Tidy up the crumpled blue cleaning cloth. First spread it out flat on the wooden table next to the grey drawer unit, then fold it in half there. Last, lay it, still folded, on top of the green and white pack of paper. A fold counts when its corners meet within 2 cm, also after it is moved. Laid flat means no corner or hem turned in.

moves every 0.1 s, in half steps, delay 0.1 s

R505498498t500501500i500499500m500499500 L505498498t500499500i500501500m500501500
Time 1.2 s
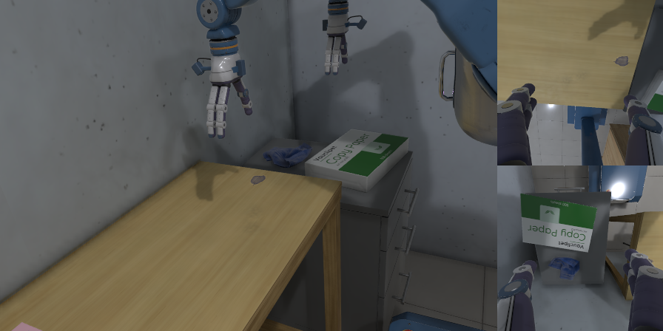C525 R559569563499600500456500410126t500425646i512574647m488574647e631472531 L482572465500600499545501590126t500575645i512426647m488426647e550480425

R504500505500508500500t500512500i500488500m500488500 L507500501503498497500t500488500i500512500m500512500
R497508508501518502500 L511508500506494493500i500512500m500512500
R491518513502532504500t500510499i500490499m500490499 L512516497508486490500t500489500i500511500m500511500
R483526516502546504500t500507499i500490499m500490499 L514522498510482484500t500493499i500511499m500511499
R479532521501554506500t500506500i500489500m500489500 L516526497513478481500t500494500i500511500m500511500
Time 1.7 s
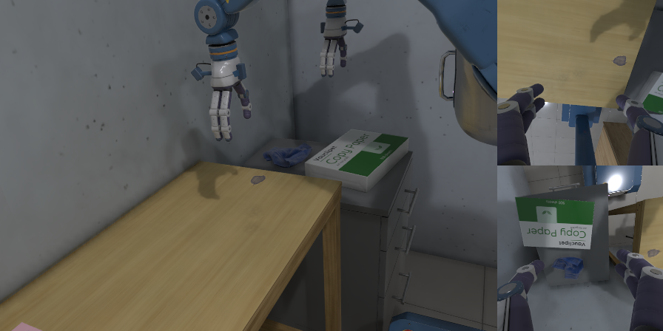C525 R557572565498600501439499421103t500439645i512559647m488559647e627473532 L483575465507600505537493593103t500561646i512441647m488441647e547481423

R476536524501560508500t500506500i500488500m500488500 L518528496514474478500t500494500i500511500m500511500
R477536526501562508500t500506500i500488500m500488500 L518526496513472476500t500494500i500512500m500512500
R477538526501564508500t500507500i500488500m500488500 L519524498513472476500t500493500i500512500m500512500
R478538525501562508500t500508500i500488500m500488500 L517522499512472477500t500492500i500512500m500512500
R480538524500562509500t500509500i500489500m500489500 L516522497512472477500t500491500i500512500m500512500
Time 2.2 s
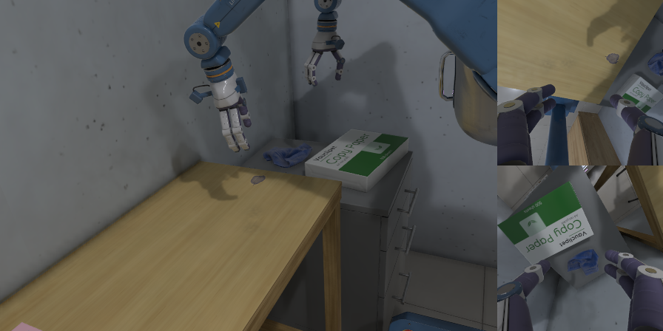C525 R549582572493600504407495464075t500449646i512541647m488541647e618479535 L487582465523595520510477597076t500551646i512459647m488459647e539484418

R481540526500564509500t500509500i500495500m500495500 L516520497513472476500t500491500i500512500m500512500
R481542526500564509500t500509500i500495500m500495500 L514518498513472476500t500491500i500505500m500505500
R480542524500562509500t500509500 L513518499512472477500t500491500i500505500m500505500
R480542524499562512500t500502500 L510518498511472475500t500489500i500504500m500504500
R482542523499562512500t500509499i500491499m500491499 L509516496511472475500i500501500m500501500
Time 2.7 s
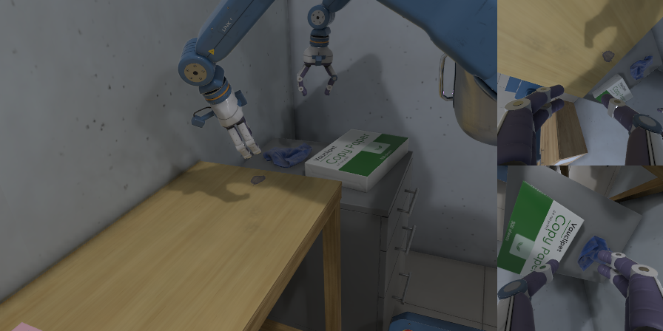C525 R542592578489599508402488513056t500461646i512534647m488534647e611485538 L490587466534587535483469594053t500539646i512469647m488469647e534487413

R487542524499564512500t500504500i500497500m500497500 L507514497509472476500t500494499i500507499m500507499
R488542523499562513500t500513498i500492499m500492499 L505514496509472476500t500495500i500501500m500501500
R488544523498562514500t500501500i500504500m500504500 L505514496509472476500t500492499i500506499m500506499
R488544523498562514500 L504514494510472478500t500485496i500510497m500510497
R490544522498562514500 L501512493510472478500t500499500i500499500m500499500
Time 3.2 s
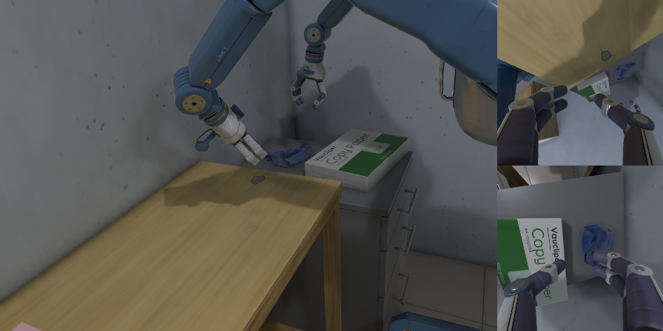C525 R537604584484598513425479563043t500469645i512529646m488529646e604493540 L491591466541575551454469583036t500527645i512475646m488475646e527493407

R491546519496562515500 L499512492509470476500t500504501i500495501m500495501
R491546519496562515500 L497512493508470474500
R491546519497560517500 L496512491509472476500
R493548519495562518500 L495512489509472476500
R495546518493560519500 L492510488509472476500t500501500
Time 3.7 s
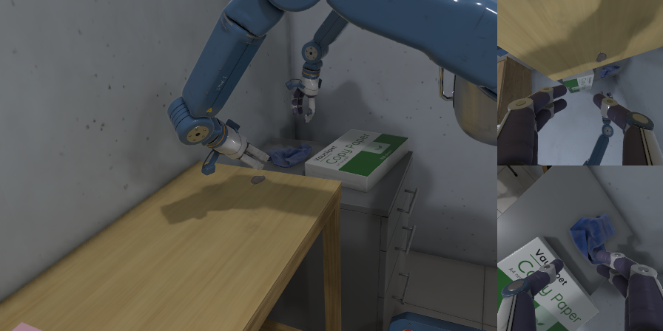C525 R532617590479596519472475593049t500466645i512532646m488532646e597503542 L489594464541562567429475566039t500528645i512472646m488472646e522498401

R497546517493560519500 L492512486506470475500
R497546517494560520500 L491512484507470477500
R498546514494560520500 L488512483507470477500
R499544513494556520500 L487512482507472477500
R500542511494554520500 L487512482507474477500
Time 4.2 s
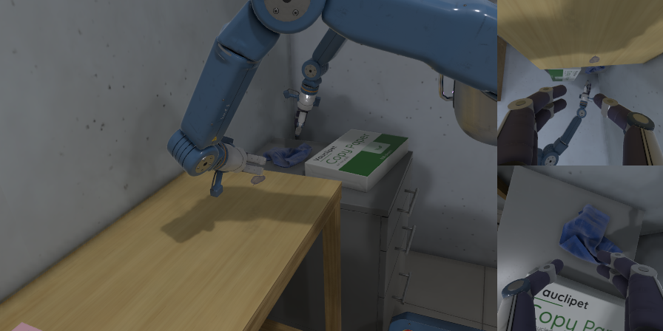C525 R530630595474594524526483595049t500466645i512533646m488533646e592514543 L486598462534549581411489544040t500529645i512472646m488472646e518504394

R501534508495546518500 L491510484505478482500
R504524505495534513500 L492508486505482487500
R507514501498522510500 L498504490503488492500
R508504499500510504500
R508496499
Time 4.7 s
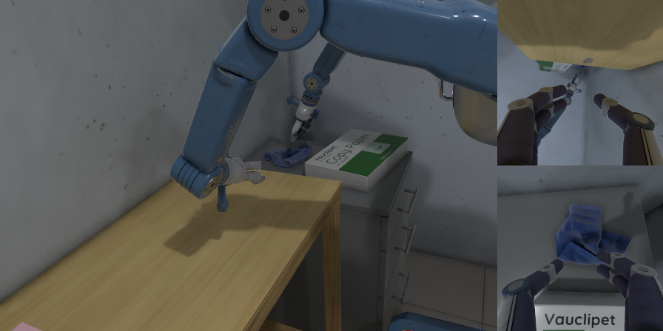C525 R528637597471591528556492583049t500466645i512533646m488533646e590522543 L483600459527541587404500529040t500529645i512472646m488472646e515509389

L501498497500500500500
hold
L503498497
hold
hold
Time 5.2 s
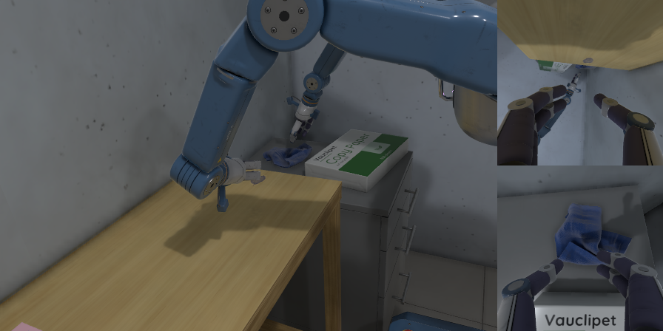C525 R528637597471591528556492583049t500466645i512533646m488533646e590522543 L483600459527541587404500529040t500529645i512472646m488472646e515509389

hold
R510494498 L505496496
hold
hold
hold
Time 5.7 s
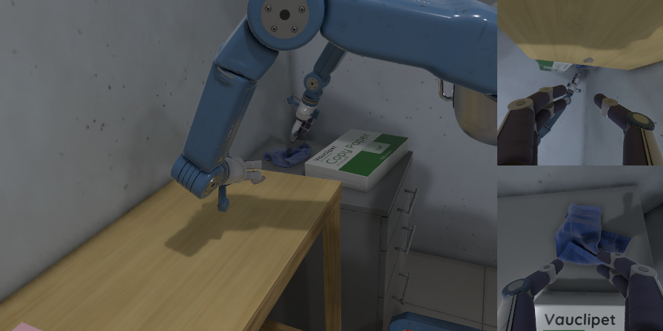C525 R529637597471591528556492583049t500466645i512533646m488533646e590522543 L484600459527541587404500529040t500529645i512472646m488472646e515508389

R500512504
R492530512
R488548517
R487556519
R495560509
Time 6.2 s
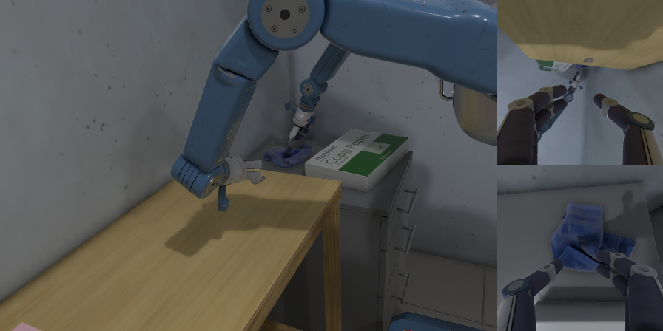C525 R526645600471592528556492583049t500466645i512533646m488533646e588530542 L483600459527541587404500529040t500529645i512472646m488472646e515508389

R505554496500500500500
R513546490
R516534491
R514518492
R514506492499500498500
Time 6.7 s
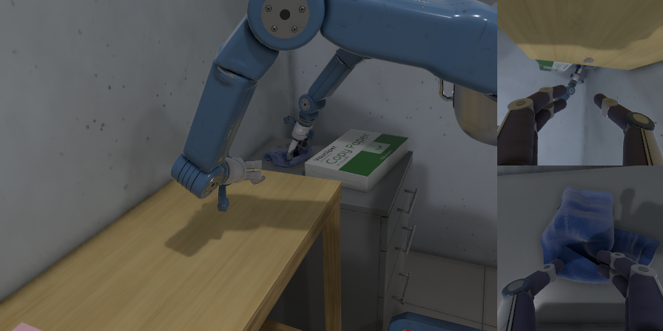C525 R525658601471592528556492583049t500466645i512533646m488533646e586547540 L483600459527541587404500529040t500529645i512472646m488472646e515508389

hold
R518498487
hold
hold
hold
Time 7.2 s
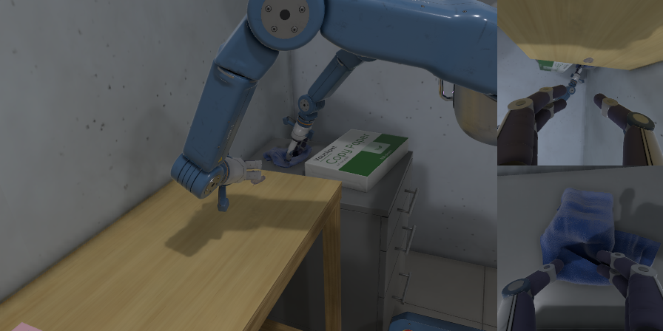C525 R524657602471591528556492583049t500466645i512533646m488533646e586549540 L483600459527541587404500529040t500529645i512472646m488472646e515508389

R520504486
R519506485t500505500i500496500m500496500
R519508485
R519508485i500496500m500496500
R520508486t500505500i500496500m500496500
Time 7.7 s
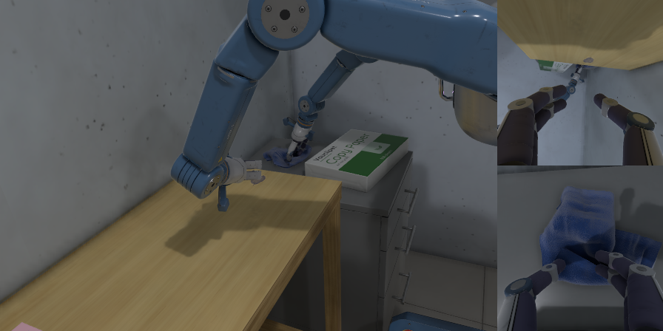C525 R524658602471592528556492583042t500470645i512530646m488530646e586550539 L483600459527541587404500529040t500529645i512472646m488472646e515508389

R520506486i500496500m500496500
R519506485t500504500i500496500m500496500
R519506485t500504500i500496500m500496500
R519508485t500504500i500496500m500496500
Rt500504500i500496500m500496500
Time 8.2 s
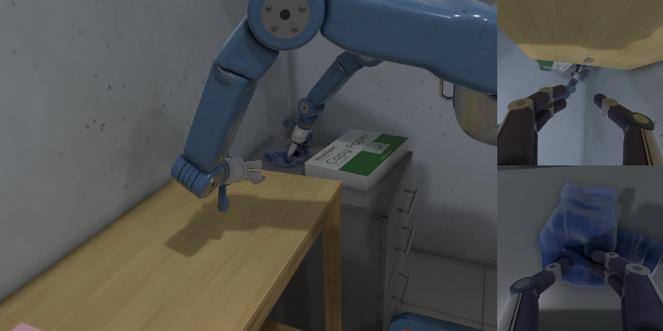C525 R524660602471591528556492583031t500476645i512524646m488524646e587552539 L483600459527541587404500529040t500529645i512472646m488472646e515508389

R521506484t500504500i500496500m500496500
Rt500504500i500496500m500496500
Rt500504500i500496500m500496500
Rt500504500i500501500m500501500
R523506483t500504500
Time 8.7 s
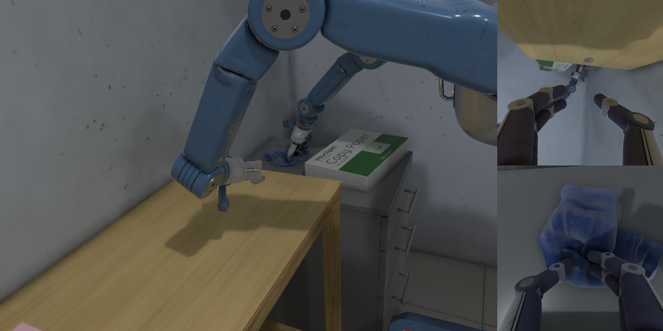C525 R523660602471591529556492583021t500482645i512519646m488520646e587554539 L484600459527541587404500529040t500529645i512472646m488472646e515508389

R525506482t500504500
Rt500504500m500502501
R527506481t500504500
R525508482t500504500
Rt500504500
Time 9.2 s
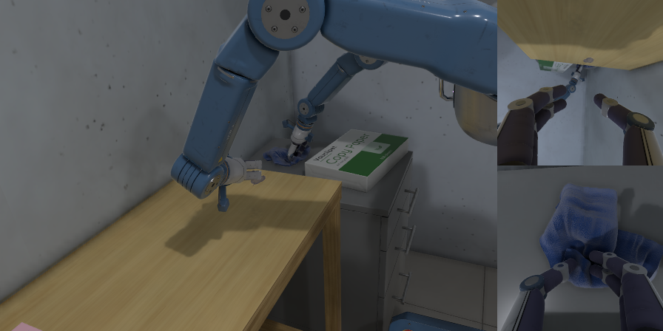C525 R523660602471591529555492583017t500487645i512522646m488521646e587554538 L484600459527541587404500529040t500529645i512472646m488472646e515508389

Rt500504500
Rt500504500
Rt500505500
Rt500505500
Rt500504498i500496499m500497500
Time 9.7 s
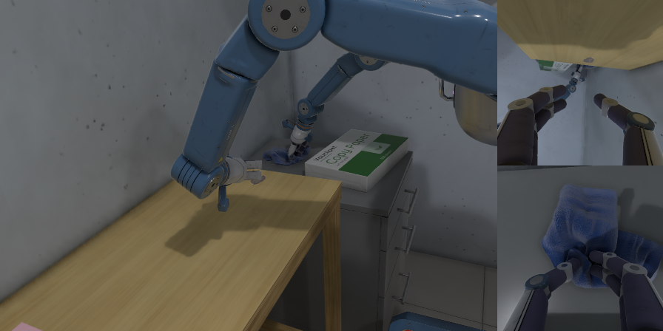C525 R523661602471591529556491583012t500492646i512522646m488522646e587555538 L484600459527541587404500529040t500529645i512472646m488472646e515508389

Rt500512493i500489497m500489497
Rt500520488i500482494m500483495
Rt500519489i500483494m500482494
Rt500515491
hold
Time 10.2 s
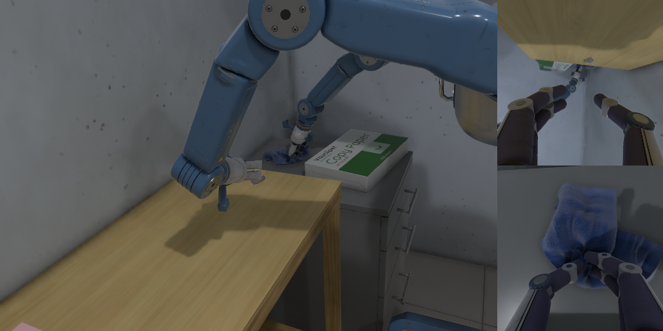C525 R523661602471591529555491583000t500500642i512513644m488519645e587555538 L484600459527541587404500529040t500529645i512472646m488472646e515508389

Rt500515491
hold
hold
R539510465493500494500 L495498489t500498500i500502500m500502500
R525478473495498498500 L490500478t500490498i500507499m500507499
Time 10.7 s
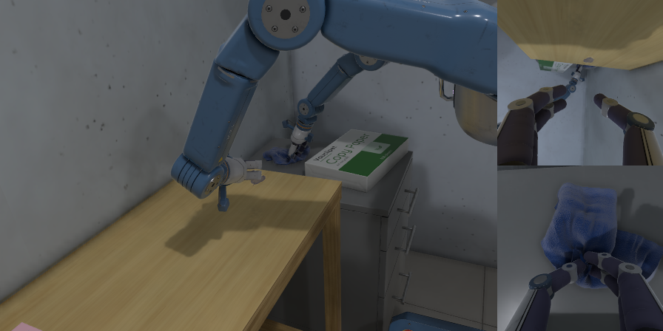C525 R523661602471591529555491583000t500500642i512513644m488519645e587555538 L484600459527541587404500529040t500529645i512472646m488472646e515508389

R515446476496496500500 L488500474t500497500i500503500m500503500
R507422477496494500500m500484495 L490500478t500489497i500509498m500509498
R513408466493494499500 L495498485t500502501i500500501m500500501
R514398463490492498500 L500498491
R512388464491492500500 Li500497501m500497501
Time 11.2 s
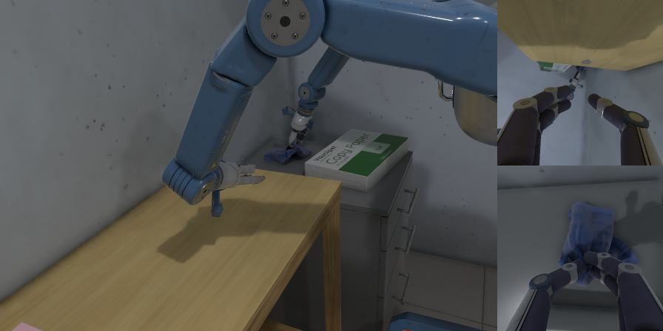C525 R524644596469592524551495586000t500500642i512513644m488518645e586534541 L481600455527541587404500530026t500522644i512478646m488478646e515510386

R508386470493490499500
R506384469493490499500
R508384468492492497500
R508384468492492497500
R505382467493490499500
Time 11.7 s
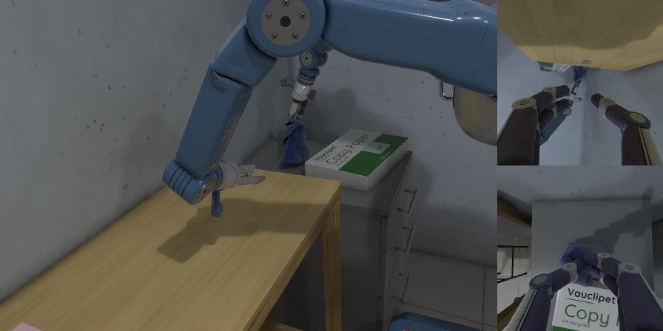C525 R524616587468594515544501590000t500500642i512513644m488517645e594507541 L481600455527541587404500530032t500525645i512476647m488476647e515510385

R504384465493490499500
R502386462491490500500
R499390454490490498500
R494394443490490498500
R489404432490488498500
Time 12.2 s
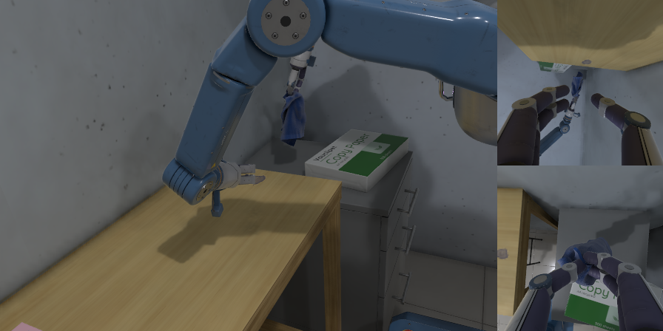C525 R523588577468594505535507593000t500500642i512513644m488517645e603489536 L481600455527541587404500530032t500525645i512476647m488476647e515510385

R483416424488486499500i500489496
R477426416487482499500
R472438409485480500500m500485495
R466450401482478499500
R464462396482478499500t500516491
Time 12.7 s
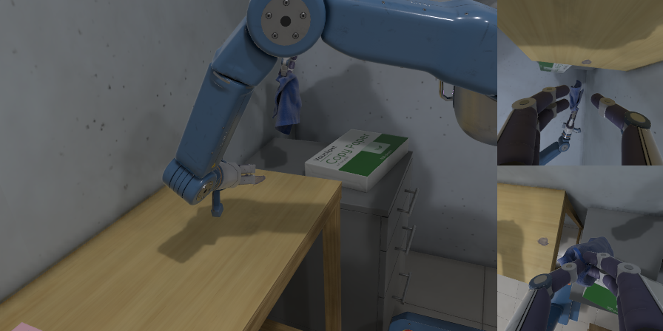C525 R517569556469595491522516596000t500500642i512512644m488517645e604477524 L481600455527541587404500529032t500525645i512476647m488476647e515510385

R460472393482480499500m500485495
R458480392483480501500t500516490i500489495
R459484389483480501500t500516490i500488495m500484494
R459484389483480501500
R460486393483482501500
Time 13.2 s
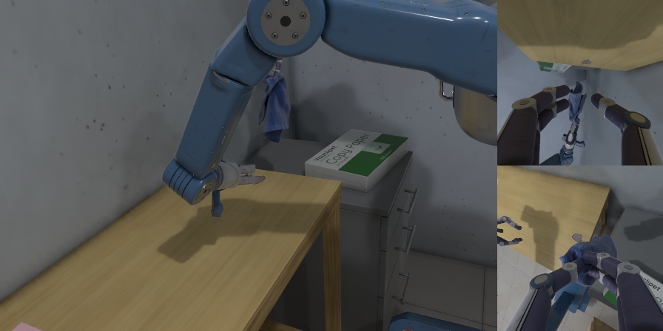C525 R506563529473593473505529596000t500500643i512512644m488517645e594476510 L481600455527541587404500529032t500525645i512476647m488476647e515510385

R462486396485482500500
R469488411487484499500
R473490426487486501500
R482494446490490502500
R490494463494494501500
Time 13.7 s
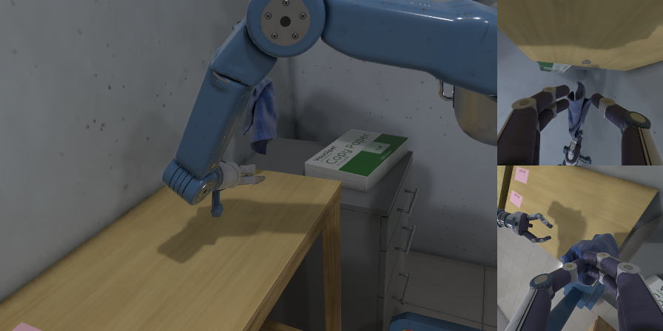C525 R497560507478589460493539592000t500500643i512512644m488516645e586480498 L481600454527541587404500529032t500525645i512476647m488476647e515510385

R499496478
hold
R505498496
hold
hold
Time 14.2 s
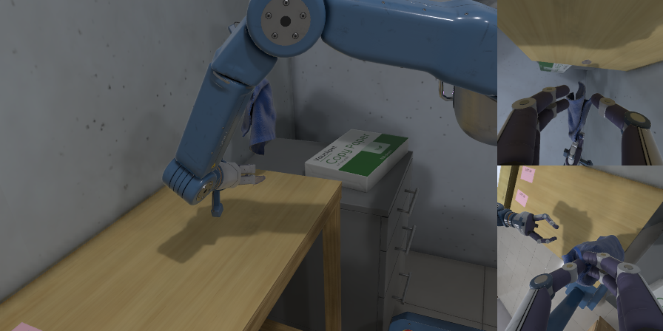C525 R496559504479588458491541591000t500500643i512512644m488516645e584481496 L481600455527541587404500529032t500525645i512476647m488476647e515510385

hold
hold
hold
hold
hold
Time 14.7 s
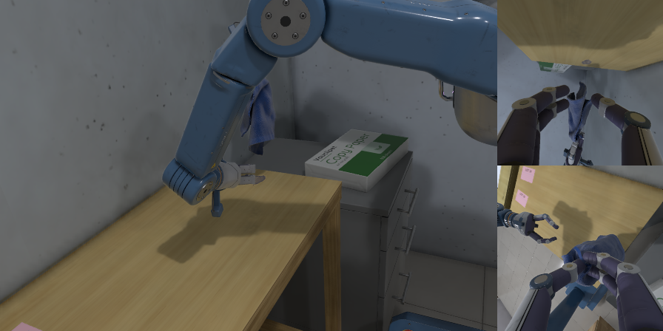C525 R496559504479588458491541591000t500500643i512512644m488516645e584481496 L481600455527541587404500529032t500525645i512476647m488476647e515510385

hold
hold
hold
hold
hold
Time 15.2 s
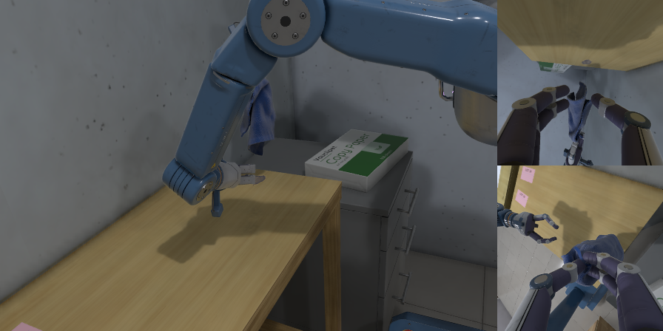C525 R496560504479588458491541591000t500500643i512512644m488516645e584481496 L481600455527541587404500529032t500525645i512476647m488476647e515510385

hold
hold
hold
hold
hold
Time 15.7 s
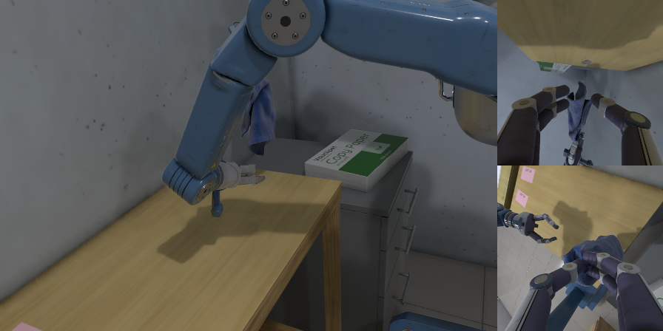C525 R496560504479588458491541591000t500500643i512512644m488516645e584481496 L481600455527541587404500529032t500525645i512476647m488476647e515510385

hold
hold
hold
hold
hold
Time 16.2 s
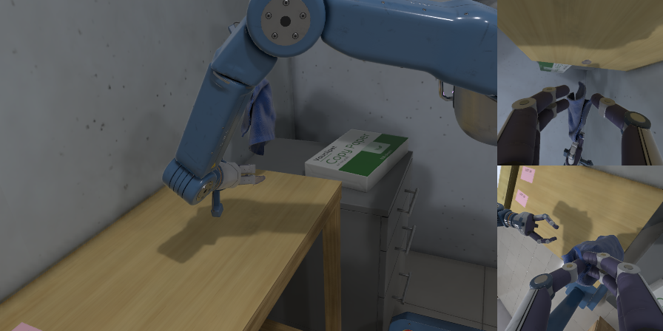C525 R496560504479588458491541591000t500500643i512512644m488516645e584481496 L481600455527541587404500529032t500525645i512476647m488476647e515510385

R506494495 L505498506504502498500
R510492493 L509496516509504496500
R512488492 L512496526515506493500
R512484492 L512496532518508492500
R514482492 L516498535520510491500
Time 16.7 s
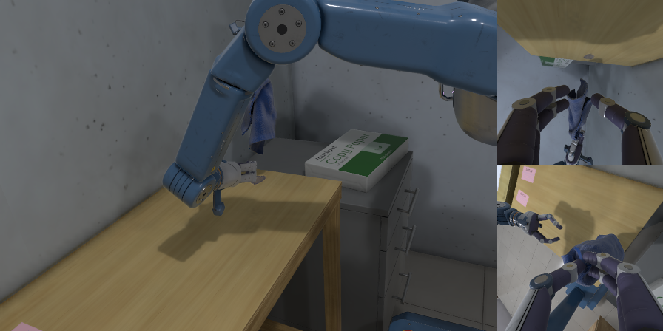C525 R497558503479588458491541591000t500500643i512512644m488516645e585480496 L482599459531533589406501533032t500525645i512476647m488476647e514513389

R514482492 L516498536520508491500
R516482491 L517496538522508490500
R516480491 L517496538522510490500
R514482492 L517496538520510491500
R514482492 L517496538522508490500
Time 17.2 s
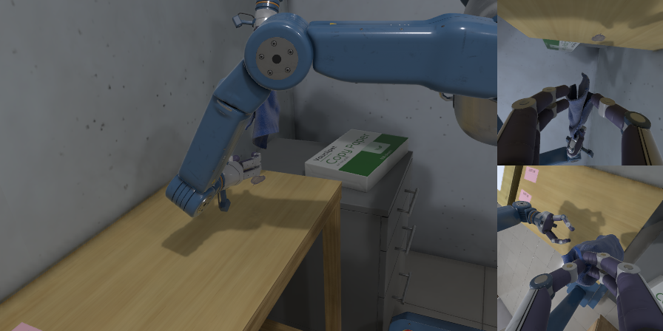C525 R499554502479588458491541591000t500500643i512512644m488516645e587477494 L485599469542514590409502542032t500525645i512476647m488476647e513524399

R514482492 L517496538522508490500
R516480491 L520496539522508490500
R516482491 L520496539522510490500
R514482492 L523498536519508489500
R514484492 L526500532518508487500
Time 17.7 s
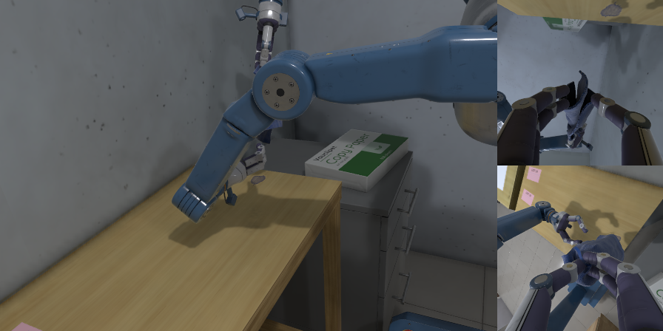C525 R502550501479588458491541591000t500500643i512512644m488516645e590474492 L489598480550493586414502551032t500525645i512476647m488476647e515539408

R512486492 L526498528517506488500
R511488495 L522496521514506492500
R509490496 L523492512509504496500
hold
R506496495
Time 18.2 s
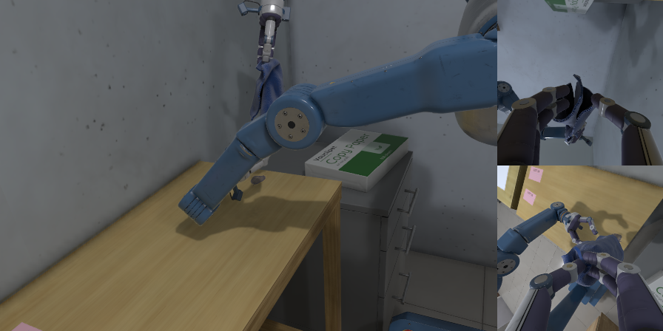C525 R503547500479588458491541591000t500500643i512512644m488516645e592472491 L492597487555479581417500556032t500525645i512476647m488476647e519555414

L518496492
hold
hold
hold
hold
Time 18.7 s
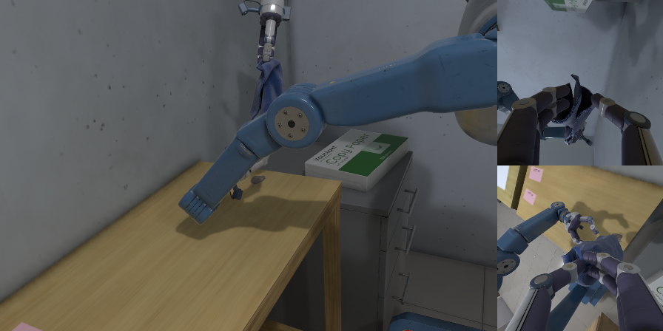C525 R504547500479588458491541591000t500500643i512512644m488516645e592472491 L492597487554479581417500556032t500525645i512476647m488476647e519555414

hold
R505498496 L518498492499500498500
hold
hold
hold
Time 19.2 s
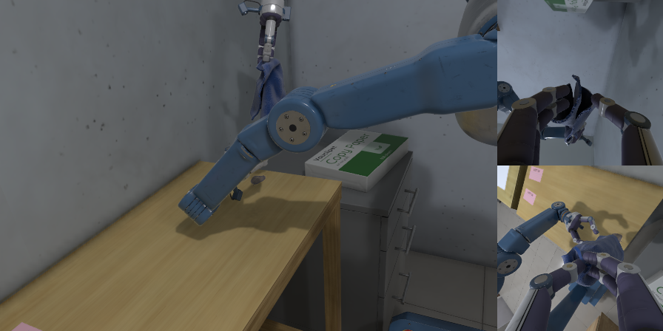C525 R504547500479588458491541591000t500500643i512512644m488516645e592472491 L491598487555479581417500556032t500525645i512476647m488476647e520556414

hold
hold
hold
hold
hold
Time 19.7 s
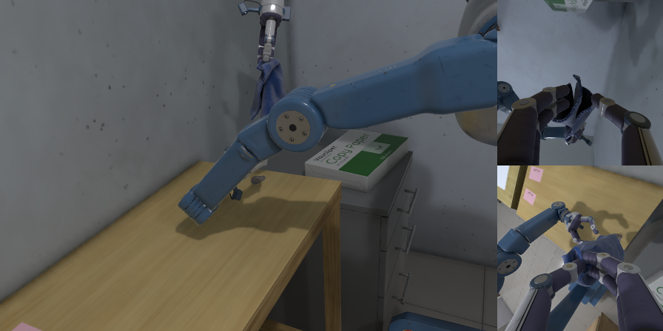C525 R504547500479588458491541591000t500500643i512512644m488516645e592472491 L491598487555479581417500556032t500525645i512476647m488476647e520556414

hold
hold
hold
hold
hold
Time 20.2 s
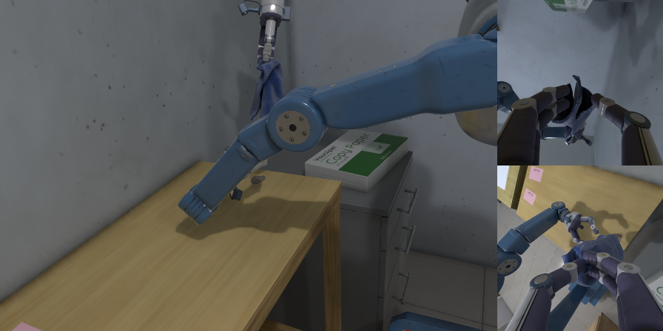C525 R504547500479588458491541591000t500500643i512512644m488516645e592472491 L491598487555479581417500556032t500525645i512476647m488476647e520556414

L528494503498498496500t500499500i500501500m500501500
L535490515t500494499i500505499m500505499
L540486526497498497500t500497500i500503500m500503500
L541488528497498497500t500494499i500505499m500505499
L540488530497498499500t500501500i500500501m500500501
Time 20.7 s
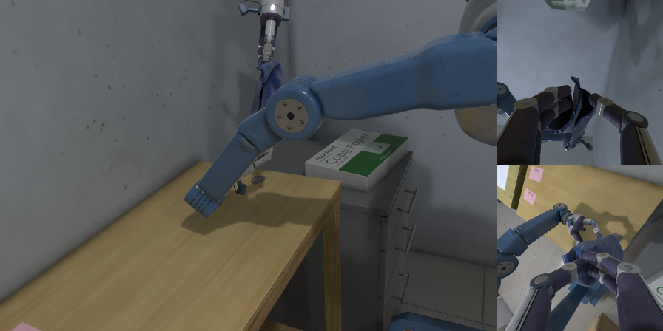C525 R504547500479588458491541591000t500500643i512512644m488516645e592472491 L495596492554479582417500555025t500521645i512479646m488479646e520552416

L537490529i500499500m500499500
L536490526499498498500t500502501
L530492517i500499500m500499500
L521494508
hold
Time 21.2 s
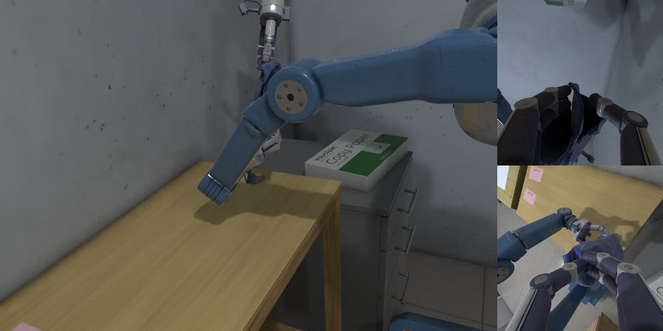C525 R504547500479588458491541591000t500500643i512512644m488516645e592472491 L500594500553479582416500554026t500522646i512479646m488479646e521546422

hold
Lt500495500i500505500m500505500
hold
Lt500494500i500505500m500505500
Lt500494500i500505500m500505500
Lt500495500i500505500m500505500
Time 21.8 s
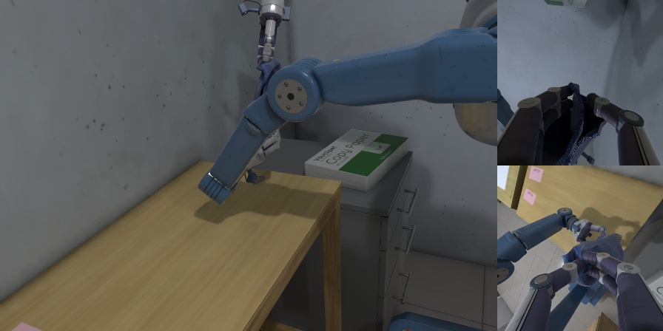C525 R504547500479588458491541591000t500500643i512512644m488516645e592472491 L500593500553479582416500554016t500516646i512484647m488484647e522546422

Lt500494500i500505500m500505500
Lt500494500i500505500m500505500
Lt500495500i500505500m500505500
Lt500494500i500505500m500505500
Lt500494500i500505500m500505500
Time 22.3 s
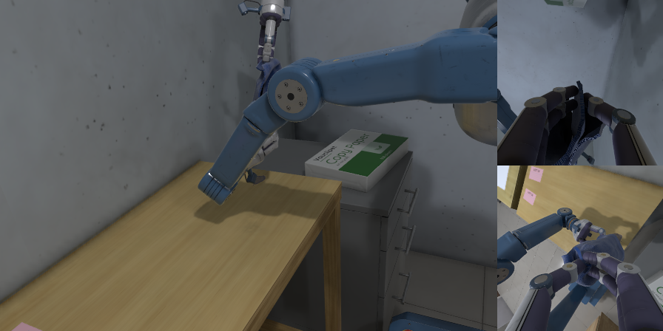C525 R504547500479588458491541591000t500500643i512512644m488516645e592472491 L500593500553479582416500554002t500509646i512490647m488490647e522546422

Lt500494500i500506500m500506500
Lt500497499i500507499m500507499
Li500508498m500508498
Lt500486494i500510496m500510496
Lt500477488i500516492m500515492
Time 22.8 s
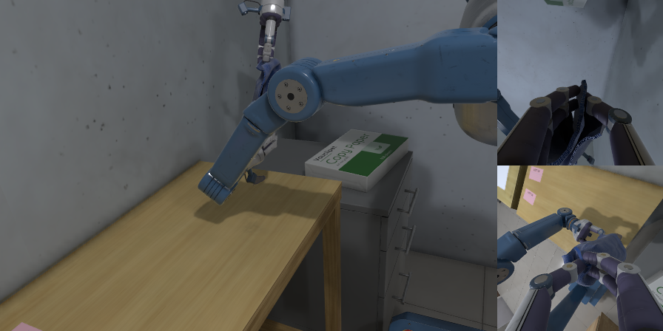C525 R504547500479588458491541591000t500500643i512512644m488516645e592472491 L500593500553479582416500554000t500509648i512493648m488494648e522546422

Lt500471483i500521489m500521489
hold
Li500520489m500520489
hold
hold
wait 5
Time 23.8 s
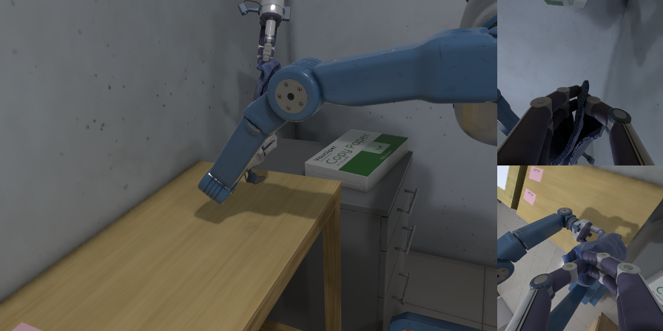C525 R504547500479588458491541591000t500500643i512512644m488516645e592472491 L500593500553479582416500554000t500506647i512494648m488494647e522546422

hold
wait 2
R505504498497504499500 L510496493498498505500
R504508500493510499500 L507492490499498513500
R506514504489518496500 L504488489501498522500
R507518506489524494500 L501486488503498527500
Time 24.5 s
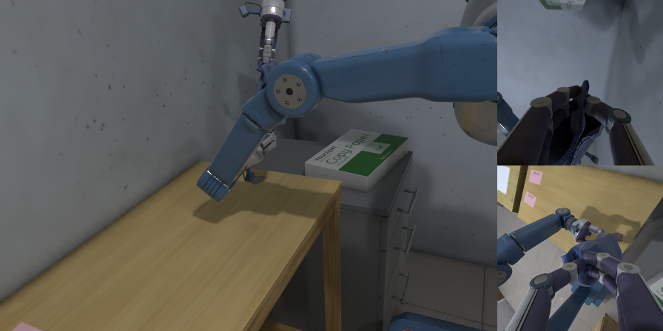C525 R504548500477587457496544590000t500500643i512512644m488516645e592472491 L500593500553482583416495553000t500506647i512494648m488494647e521543422

R506524508485530491500 L498482486505496535500
R507530510481534491500t500517490 L497480484504496542500
R508536514477542488500 L494476481503496551500
R508538514475548487500 L492474482506496557500
R507538510474546486500 L488468479508502567500
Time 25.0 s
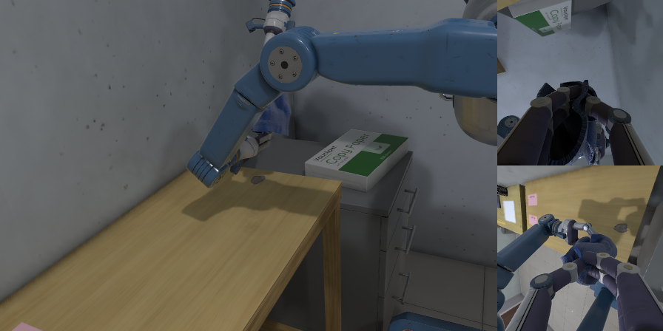C525 R504556503471582451527556578000t500500643i512512644m488517646e592473497 L497589497554499584422463550000t500506647i512494647m488494647e520532420

R504534505476540485500 L490468478508512571500
R503530501478534486500 L488468479507518574500
R502530499479532488500m500483494 L486468480508522576500
R502528499479530488500 L486466480509522577500
R502526499479528488500i500488495 L488468479508522576500
